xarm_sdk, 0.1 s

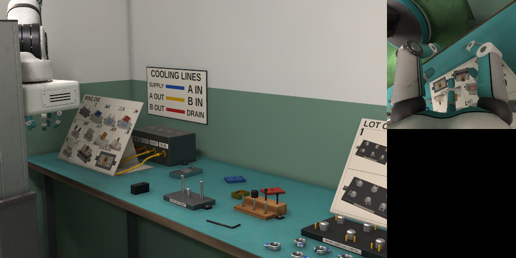R 421 418 179, 0 0 -100, 98 -20 0, 82, tips 0 -49 147, 42 -14 147, 29 40 147, -29 40 147, -46 -15 146. Base. Camera -890 -1300 531, 79 59 -18, 60 -80 -1
arm.set_servo_cartesian([421.0, 418.2, 179.2, 180.0, 0.1, 78.4])
arm.set_gripper_position(441)
arm.move_thumb(0.0, -48.9, 146.7)
arm.move_index(42.3, -13.7, 146.7)
arm.move_middle(29.0, 39.5, 146.6)
arm.move_ring(-28.9, 39.7, 146.8)
arm.move_little(-46.2, -14.7, 146.5)
base.move(0.0, 0.0, 0.0)

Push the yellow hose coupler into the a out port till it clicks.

finish()
